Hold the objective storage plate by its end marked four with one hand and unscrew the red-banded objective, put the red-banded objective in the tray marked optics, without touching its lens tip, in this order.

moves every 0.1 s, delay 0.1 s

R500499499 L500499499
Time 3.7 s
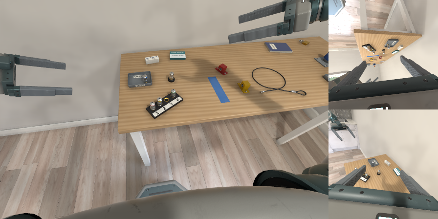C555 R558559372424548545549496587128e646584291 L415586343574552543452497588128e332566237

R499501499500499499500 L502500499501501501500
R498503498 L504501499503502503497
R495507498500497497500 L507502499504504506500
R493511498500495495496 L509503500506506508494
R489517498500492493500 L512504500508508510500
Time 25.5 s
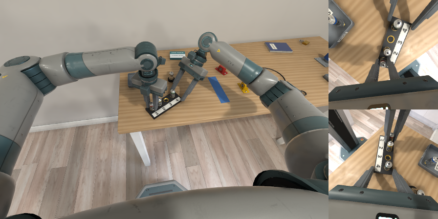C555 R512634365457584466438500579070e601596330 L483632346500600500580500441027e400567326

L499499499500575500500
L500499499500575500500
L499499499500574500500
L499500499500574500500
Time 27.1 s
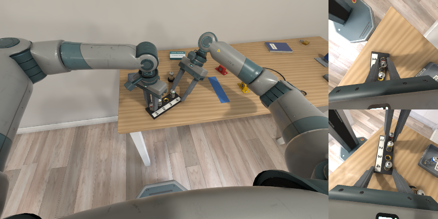C555 R512634365457584466438500579070e601596330 L483632345499600501432499574027e400556328

L499500499499529500500
hold
L500499499500503500473
hold
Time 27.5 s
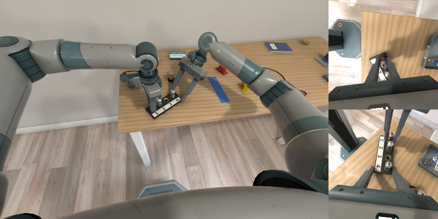C555 R512634365457584466438500579070e601596330 L482633345499600500462500592027e400556328

hold
hold
L500499500500496500500
L500499500500477499500e500499500
L500499500500455499500
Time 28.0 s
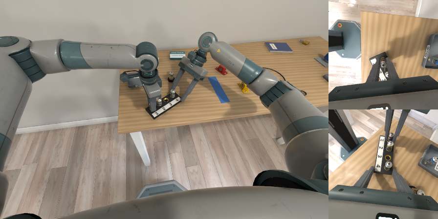C555 R512634365457584466438500579070e601596330 L482633345499600500457500590023e400556328

L500499500501437500500
L500499500501429500500
L500499500501427500500
L500499500501426500500
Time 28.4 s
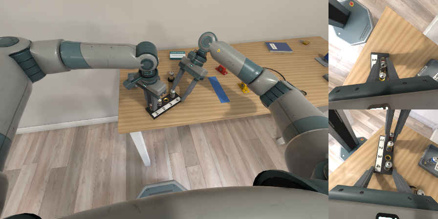C555 R512633365457584466438500579070e601596330 L482632345500600500412500547023e400557328

L500499500501426500500
L500499500501426500500e499507499
L500499500501426500500
L500499500501426500500
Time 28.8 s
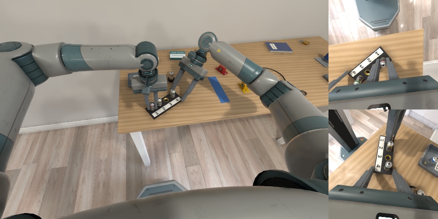C555 R512633365457584466438500579070e602595330 L483632345500600500406500467023e400559327

L500499500501426500500
L499499500501426500500e499507499
L499499499500426500500
L500499499500426500500
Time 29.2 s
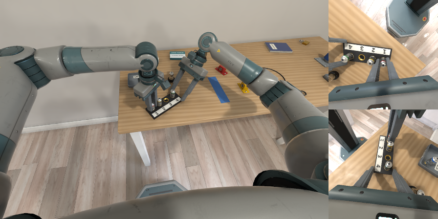C555 R512634365457584467438500579070e601596330 L483633345500600500461500408023e400562327

L500499499500426500500
L500499499501426500500
L500499499501426500500
L500499499500426500500e501509499
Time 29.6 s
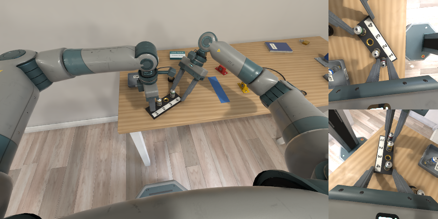C555 R512633365457584466438500579070e601596330 L483632345500600500550500414023e400565326

L500499500500426500500
L499499500500426500500
L499499500501426500500
L499499500501426500500
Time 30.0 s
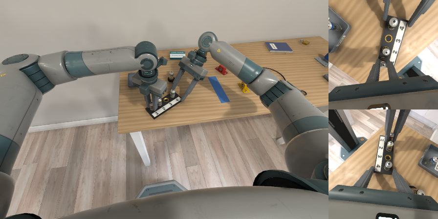C555 R512633365457584466438500579070e601596330 L483632345500600500595500469023e400568326

L500499499501426500500e502511498
L500499499500426500500
L500499499500426500500
L500499499500426500500
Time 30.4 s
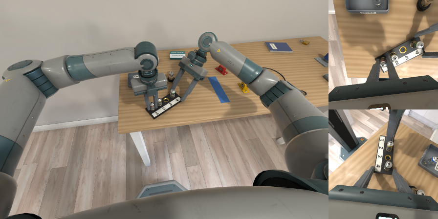C555 R512633365457584466438500579070e601595330 L482632345500600500582500558023e401573325

L500499499500426500500e503513498
L500499499500430500500
L500499499500449500500
hold
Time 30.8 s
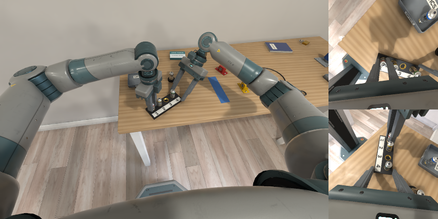C555 R512634365457584466438500579070e601596330 L483633345500600500525500597023e401577324

hold
L499499500500497500500
hold
hold
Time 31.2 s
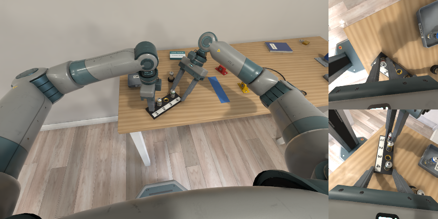C555 R512633365457584466438500579070e601596330 L483632345500600500509500600023e402577324

L500499500500500500510
L500499499500500500505
L500499499
hold
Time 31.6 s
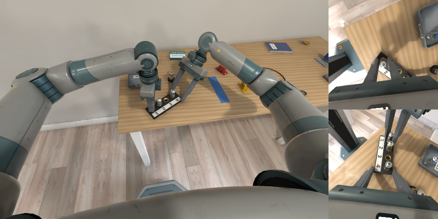C555 R512634365457584467438500579070e601596330 L483632346500600500509500600028e402577324

L499499499500513500500
L499499499500535500500
L499499499500555500500
L499500499500567500500e498485503
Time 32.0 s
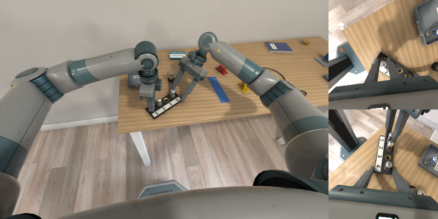C555 R512633365457584466438500579070e601596330 L482632346500600500537500593028e401576325

L500500499500572500500
L499499499500574500500
L499499499500574500500
L499499500500574500500
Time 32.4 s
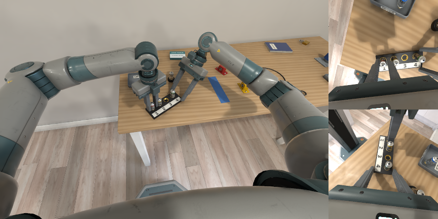C555 R512634365457584466438500579070e601596330 L482632345500600500593500537028e400571326

L500499499500574500500
L500500499500574500500
L499499499500574500500e499487502
L499499499500574500500
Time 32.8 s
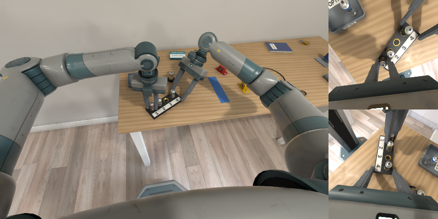C555 R512634365457584466438500579070e601596330 L483632346500600500594500466028e400568326

L499499499500574500500
L500499499500574500500
L500499499500574500500
L500499499500574501500
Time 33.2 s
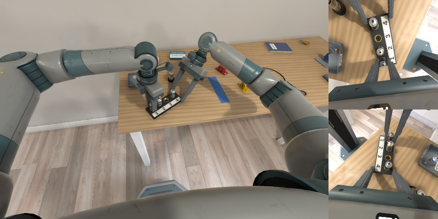C555 R512634365457584466438500579070e601596330 L483632345500600500528500404028e400564327

L499499499500574501500
L499499500500574500500e502489502
L499499500500574500500
L499499500500574500500
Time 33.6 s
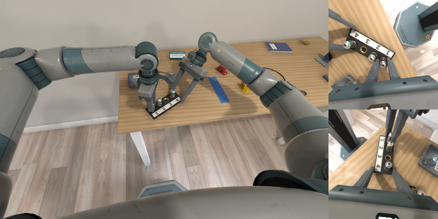C555 R512634365457584466438500579070e601596330 L483632346500600500457500409028e400561327

L499500499500574500500
L500499499500574500500
L500499499500574500500
L500499499500574500500
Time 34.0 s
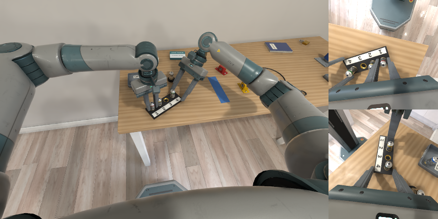C555 R512634365457584466438500579070e601596330 L482632346500600500405500470028e400559327

L499500499500573500500e501491501
L499500499500573500500
L499499499500574500500
L499499499500574500500
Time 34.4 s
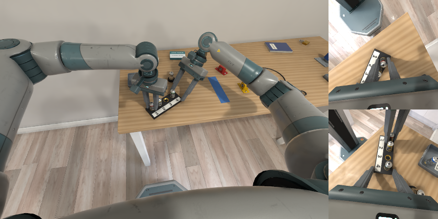C555 R512634365457584466438500579070e601596330 L482632346500600500419499559028e400556328

L500499499499562500500
L500499499500539500500
L500499499500518500500
L499499499500506500500
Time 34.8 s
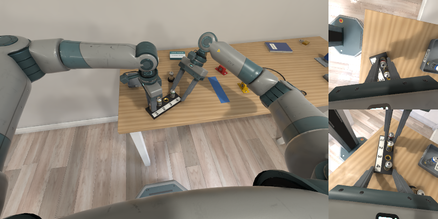C555 R512634365457584466438500579070e601596330 L483632345500600500461500592028e400555328

L499500499500501500472
hold
hold
hold
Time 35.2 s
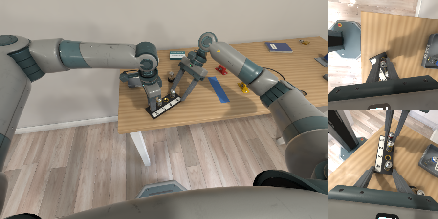C555 R512634365457584466438500579070e601596330 L482632345500600500462500592023e400555328

L500499500500488500500
L500499500500466500500
L500499500500445500500
L500499500500432500500e498506499
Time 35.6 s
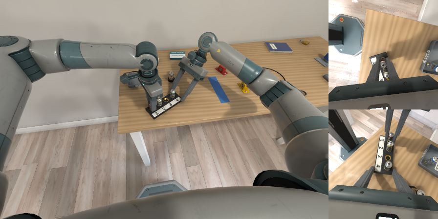C555 R512634365457584466438500579070e601596330 L482632345500600500438500578023e400556328

L500499500501427500500
L500499500501426500500
L500499500501426500500e498507499
L500499500501426500500
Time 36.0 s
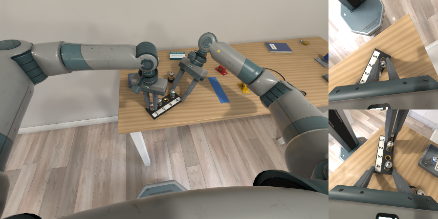C555 R512634365457584467438500579070e601596330 L482633345500600500400500508023e400558327

L500499500501426500500
L500499500501426500500e498506499
L499499500501426500500
L499499500501426500500
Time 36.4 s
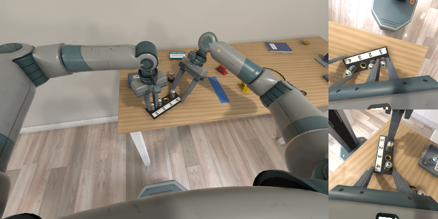C555 R512634365457584467438500579070e601596330 L483632345500600500434500425023e400560327

L499499500501426500500
L499499499501426500500
L500499499501426500500e500508499
L500499499500426500500
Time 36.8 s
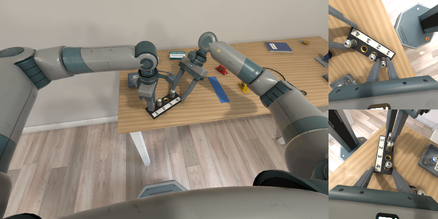C555 R512633365457584467439500579070e601596330 L482632346500600500511500401023e400563327

L500499499500426500500
L500499499500426500500
L500499499500426500500
L499499499500426500500e502509499
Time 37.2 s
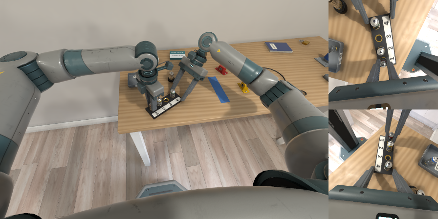C555 R512633365457584467438500579070e601596330 L483632345500600500574500433023e400566326

L499499499501426500500
L499499499501426500500
L499499499500426500500
L499499499500426500500
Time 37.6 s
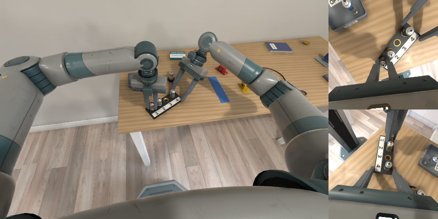C555 R512633365457584466438500579070e601596330 L482632345500600500598500520023e400569326

L500499499500427500500e502512498
L500500499500426500500
L500499499500426500500
L500499499500426500500
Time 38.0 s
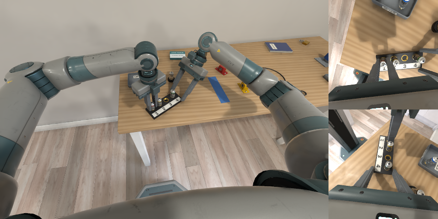C555 R512634365457584466438500579070e601596330 L482632345500600500552500586023e401574325

L500499499500439500500
L500499500500461500500e501506499
hold
L500500500500494500500
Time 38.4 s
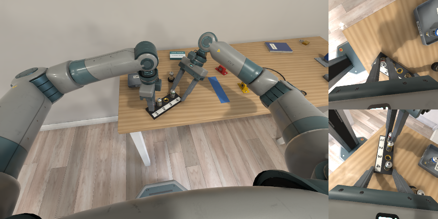C555 R512634365457584466438500579070e601596330 L483632345500600500511500599023e401577324

hold
hold
L500500500500500500510
L500500500500500500505
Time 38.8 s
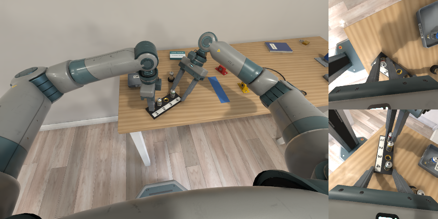C555 R512634365457584466438500579070e601596330 L483632346500600500509500600033e402576325

L499499499500504500500
L499499498500523500500
L499499499500546500500
L499499499500563500500
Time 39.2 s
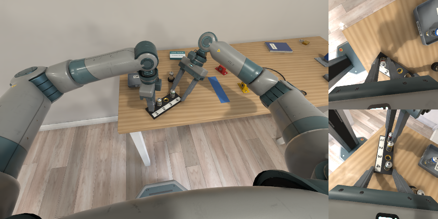C555 R512633365457584466438500579070e601596330 L483632346500600500528500596028e401576325

L499499499500571500500e498485503
L499499499500573500500
L499499499500574500500
L500499499500574500500
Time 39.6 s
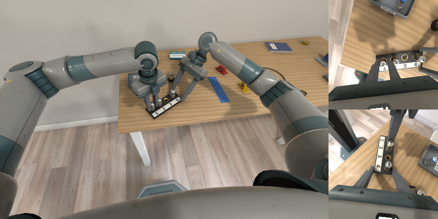C555 R512633365457584466438500579070e601596330 L482632346500600500589500546028e400571326

L500499499500574500500
L500500499500574500500
L499499499500574500500e499487502
L499499500500574500500
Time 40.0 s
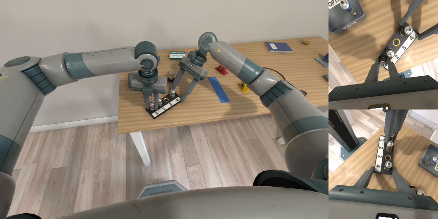C555 R512633365457584466438500579070e601596330 L483632345500600500590500456028e400568326

L499499499500574500500
L499499499500574500500
L500499499500574500500
L500499499500574501500
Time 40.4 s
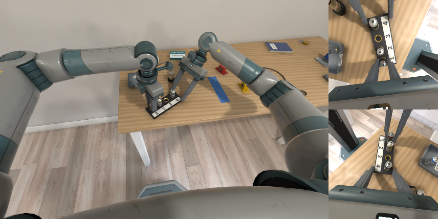C555 R512633365457584466438500579070e601596330 L482632345500600500528500404028e400564327

L500499500500574501500e501489502
L499500500500574500500
L499500500500574500500
L499500499500574500500
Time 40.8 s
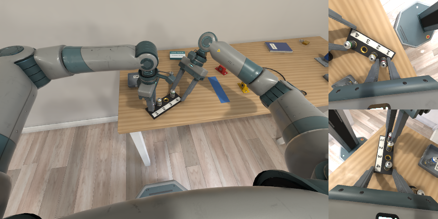C555 R512633365457584466438500579070e601596330 L482632346500600500457500410028e400561327

L499499499500574500500
L500499499500574500500
L500499499500574500500e500491501
L500499499500574500500
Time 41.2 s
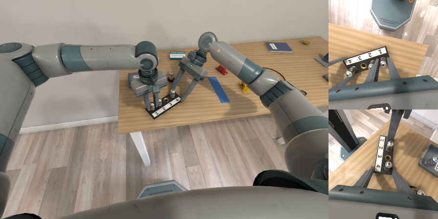C555 R512634365457584466438500579070e601596330 L483632346500600500402500481028e400559327

L499499499500574500500
L499499499500574500500
L499499499500574500500
L499499499500574500500
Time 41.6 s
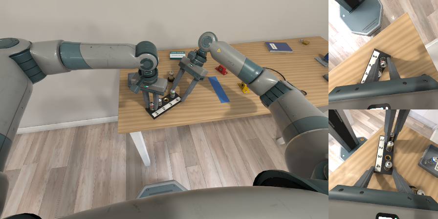C555 R512633365457584466438500579070e601596330 L482632346500600500414500551028e400556328

L500499499500570500500e502493501
L500499499500551500500
hold
hold
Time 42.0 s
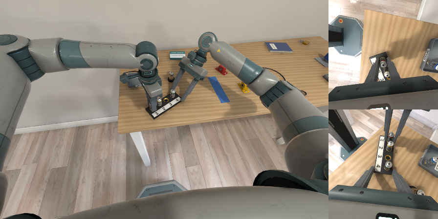C555 R512634365457584466438500579070e601596330 L483632345500600500460499592028e400554328

L499500499500503500472
hold
hold
hold
L499500500500496500500
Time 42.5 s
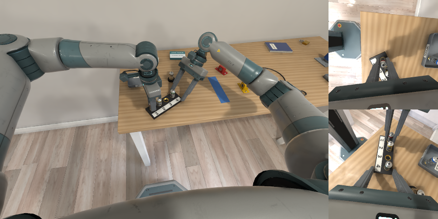C555 R512634365457584466438500579070e601596330 L483632345500600500463500593023e400554328

L499500500500476500500
L499500500500454500500
L499500499500437500500
L499500499500429500500
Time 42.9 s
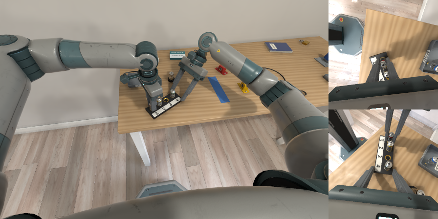C555 R512634365457584466438500579070e601596330 L483632346500600500438500578023e400556328

L499500499500427500500e501506500
L499500499500426500500
L499500499500426500500
L499500499500426500500
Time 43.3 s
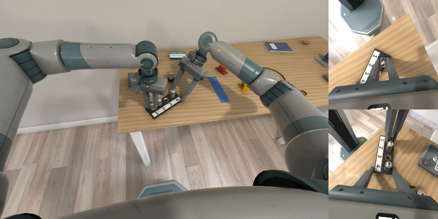C555 R512633365457584466438500579070e601596330 L482632346500600500400500508023e400557328

L500500499501426500500
L500500499501426500500
L500500499501426500500e500508499
L500500499500426499500
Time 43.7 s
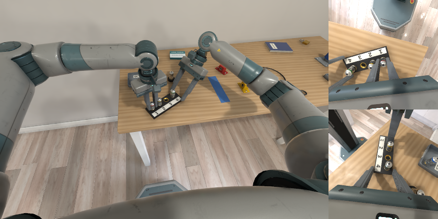C555 R512633365457584466438500579070e601595330 L482631346499600500434500425023e400560327

L500500499500426499500
L500500499501426499500
L500500500501426500500e500508499
L500500500501426500500
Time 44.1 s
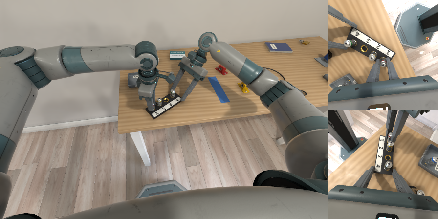C555 R512634365457584466438500579070e601596330 L482632345500600500501500400023e400563327

L500500500500427500500
L500500500501426500500
L500500500501426500500
L500500500501426500500e501508499
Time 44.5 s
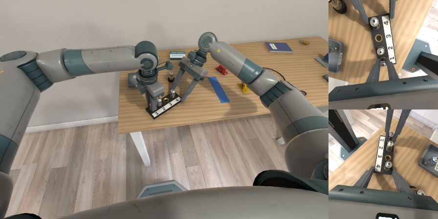C555 R512634365457584467438500579070e601596330 L482632345500600500581500441023e400566327

L500500500501426500500
L500500500501426500500
L500500500501426500500
L500499500501426500500
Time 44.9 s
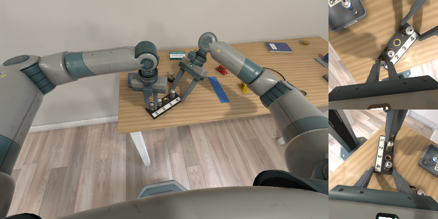C555 R512634365457584467438500579070e601596330 L483632345500600500600500509023e400569326

L499500500501426500500
L499500500501426500500e502512498
L499500500501426500500
L499499500501430500500
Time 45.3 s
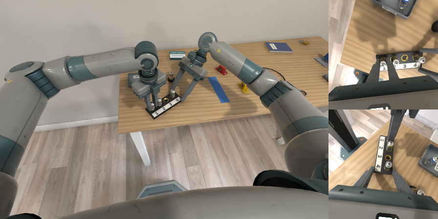C555 R512634365457584467438500579070e601596330 L483632345500600500561500580023e401573325

L499500500501449500500
hold
hold
hold
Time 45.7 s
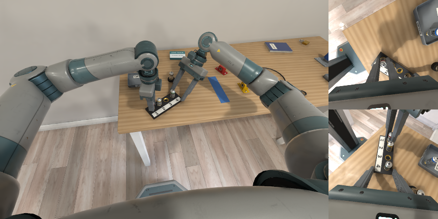C555 R512634365457584467438500579070e601596330 L482632346500600500511500599023e401576325

L499500499500499500500
hold
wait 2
L499500499501500500510
L499500499501500500504
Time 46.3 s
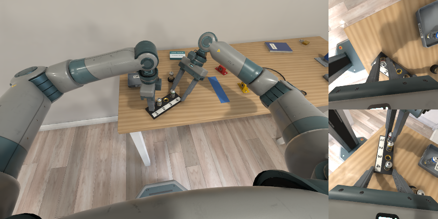C555 R512634365457584467438500579070e601596330 L482632346500600500510500600023e401576325

hold
L500499500
L500499500500512500500
L500499500500534500500
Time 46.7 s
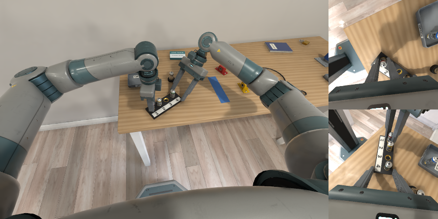C555 R512634365457584467438500579070e601596330 L482632346500600500510500600027e401576325

L500499499500556500500
L499499499500568500500e498484503
L499499499499572500500
L499499499499573500500
